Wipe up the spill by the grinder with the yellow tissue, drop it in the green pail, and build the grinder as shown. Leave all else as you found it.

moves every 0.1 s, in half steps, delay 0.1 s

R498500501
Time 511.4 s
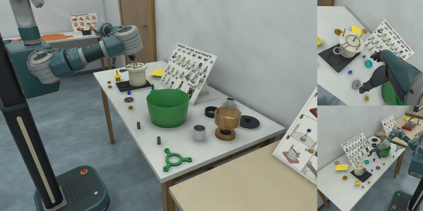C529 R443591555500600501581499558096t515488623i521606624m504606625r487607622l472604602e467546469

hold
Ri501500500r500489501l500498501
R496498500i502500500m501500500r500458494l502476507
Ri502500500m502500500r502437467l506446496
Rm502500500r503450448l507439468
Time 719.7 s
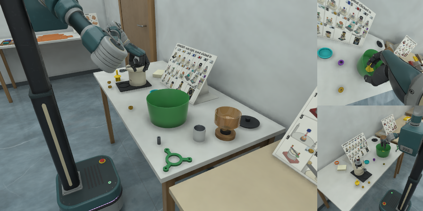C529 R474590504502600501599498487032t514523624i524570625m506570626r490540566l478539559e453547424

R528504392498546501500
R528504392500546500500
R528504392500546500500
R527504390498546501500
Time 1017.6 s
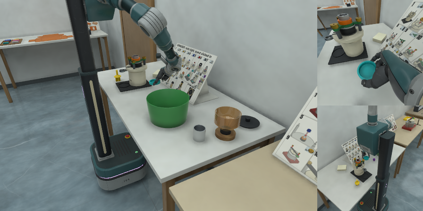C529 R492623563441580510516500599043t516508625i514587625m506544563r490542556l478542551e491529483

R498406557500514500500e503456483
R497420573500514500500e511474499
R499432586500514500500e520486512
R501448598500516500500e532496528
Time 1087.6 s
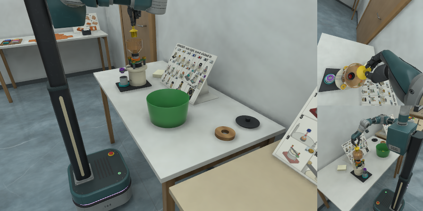C529 R458547602500600500507500600005t516535624i524556625m506554625r489543556l478542551e496513506

hold
hold
hold
R496500504
hold
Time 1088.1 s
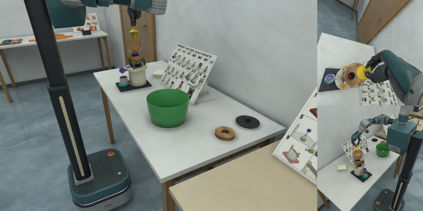C529 R458546601500600500507500600005t516535624i524556625m506554625r489543556l478542551e496513506

hold
hold
R493504499501500502500
R491512496499500503500
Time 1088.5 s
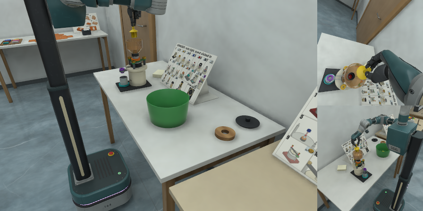C529 R458547602500600500507500600005t516535624i524556625m506554625r489543556l478542551e496514506

R492516497499500503500
R496516500
R496516502
R497516499
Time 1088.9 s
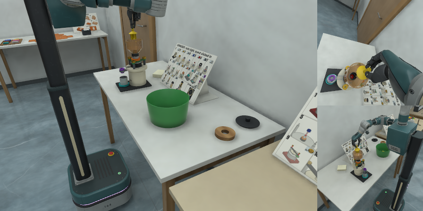C529 R457550601498600500507500600005t516535624i524556625m506554625r489543556l478542551e496516505

R497516499
R496514500
R496514502
R496516502t501511497m500497499
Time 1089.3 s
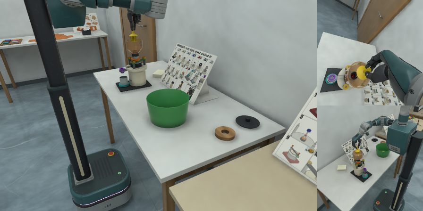C529 R457553601498600500507500600005t516535624i524556625m506554625r489543556l478542551e495518505

R496516502
R498516501
R498516501
R497516499
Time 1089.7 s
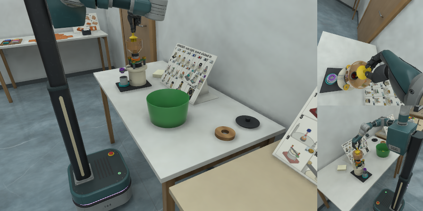C529 R457557601498600500507500600005t515535624i524556625m507555625r489543556l478542551e495520504

R496516500
R496516502
R496516502
R496516502
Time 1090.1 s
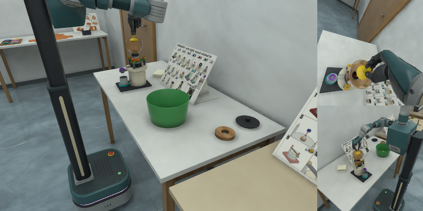C529 R457560601498600500507500600005t515535624i524556625m507555625r489543556l478542551e495522504

R497516499
R497516499
R498516501
R496514502
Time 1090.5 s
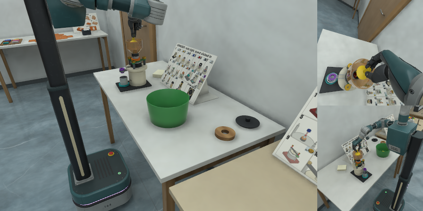C529 R457564601498600500507500600005t515535624i524556625m507555625r489543556l478542551e494524503

R496514502
R496516502
R498516501
R497514499
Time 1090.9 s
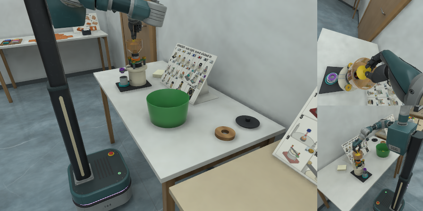C529 R457567601498600500507500600005t515535624i524556625m507555625r489543556l478542551e494526503

R497510499
hold
R496500502
hold
R496500502
R497510499
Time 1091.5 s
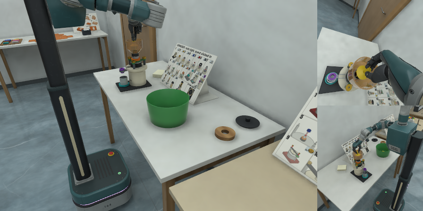C529 R457568601498600500507500600005t515535624i524556625m507555625r489543556l478542551e493527503

R497520499
R497522499e498506496
R498516501
R498508501
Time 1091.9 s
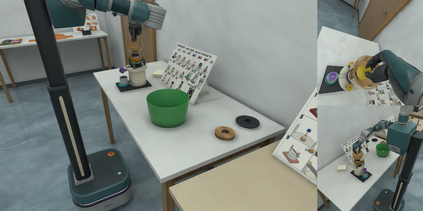C529 R457572601498600500507500600005t515535624i524556625m507555625r489543556l478542551e493528502

hold
hold
R496508500
R496516500
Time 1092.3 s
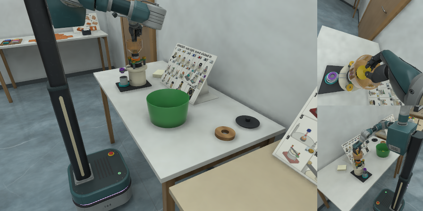C529 R457573601498600500507500600005t515535624i524556625m507555625r489543556l478542551e493529502

R497514499
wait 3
R496500502t501505498i499496499m500498499
Rt500501500i500499500m500499500
Rt500499500i500501500m500501500
Rt500499500i500502500m500502500
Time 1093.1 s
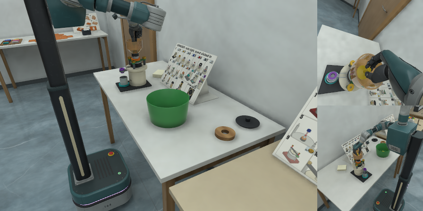C529 R457575601498600500507500600007t515533625i525557626m507555626r489543556l478542551e492530501

Rt500498500i500503500m500503500
Rt500497500i500503500m500504500
Rt500494500i500508500m500510500r500500503l501498502
Rt500496500i499506500m500508500r500499504l501498503
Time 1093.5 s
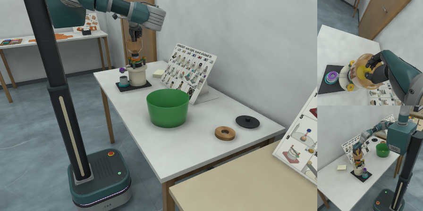C529 R457575601498600500507500600013t515531625i525560626m507559625r489543556l478542551e492530501

Rt500498500r500498507l501498506
hold
Rt500497500i500503500m500503500r500501503l500499503
Rr500500502l500500502
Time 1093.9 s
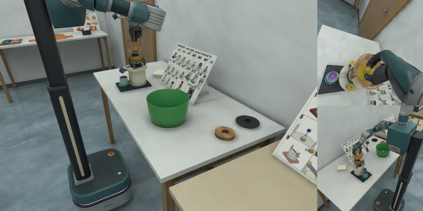C529 R457575601498600500507500600023t515528625i524566626m507566625r490541563l479539557e492530501

Rr500500502
Rr500499503l501500502
R498498501r500500501
R498494501r500499501
R498480501
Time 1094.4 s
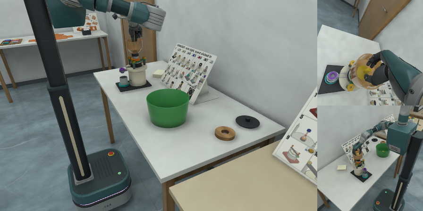C529 R457575601498600500507500600028t515525624i524568626m507568625r490541566l479539559e492530501

R496462502
R502442495500506500500t500495500i500505500m500505500
R513424482499516498500
R533436459499524498500
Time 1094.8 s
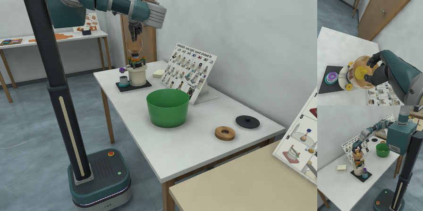C529 R458566600498600500510500599033t515523625i524571626m507571625r490540566l479539560e494524501

R552470435500530500500e513476428
R566506417498534501500
R568528414497536499500
R566540417499536498500
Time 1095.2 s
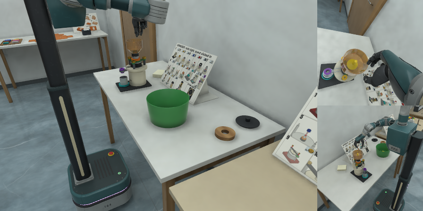C529 R470561586498600500532500595037t515520624i524573626m507573625r490540566l479539560e495522483

R563546421499534498500
R563548421498534501500
R566548422497534499500
R566548422499534498500e473500420
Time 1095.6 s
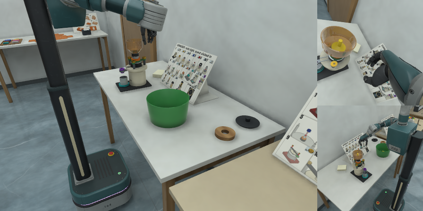C529 R485571568498600500555501583038t515520624i524573626m507573625r490540566l479539560e491526465

R563548421499534498500
R563548421499536498500
R563548421499536498500
R565546420499534498500
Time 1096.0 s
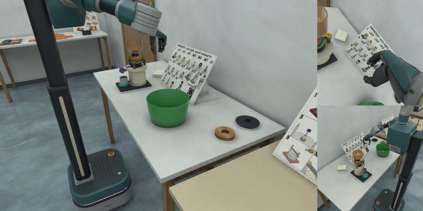C529 R499581552499600500575501567038t515520624i524573626m507573625r490540566l479539560e484526450

R565546420499534498500
R563548421499534498500
R563548421499534498500e478492466
R565546420499534498500
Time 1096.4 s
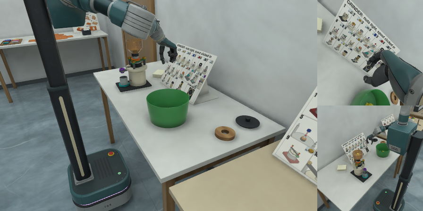C529 R513592535499600500589501546038t515520624i524573626m507573625r490540566l479539560e478525441

R565546420499536498500
R563546421499536498500
R564546423499534498500
R565546420499534498500
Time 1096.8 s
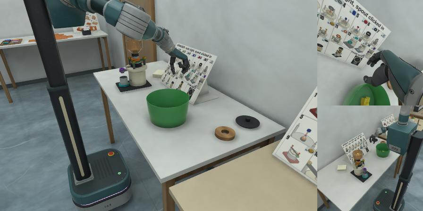C529 R526601520499600500597501525038t515520624i524573626m507573625r490540566l479539560e476526438

R565546420499536498500e497506499
R565544420499536498500e503506505
R564544423499534498500
R563544421499534498500
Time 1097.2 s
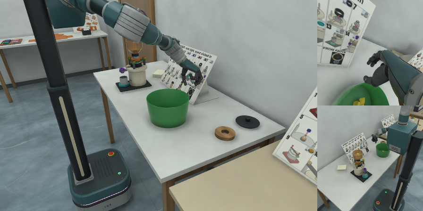C529 R542612500499600500600501496038t515520624i524573626m507573625r490540566l479539560e475528438

R563546421499534498500
R562544424499534498500
R559540427499532498500
R552534438499528498500
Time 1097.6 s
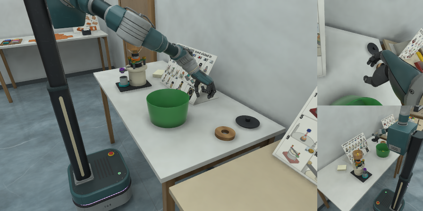C529 R556622484499600500596501472038t515520624i524573626m507573625r490540566l479539560e477533444

R536526452499522498500
R522514473499512498500e510510524
R508504489e507502514
R499498498499502498500
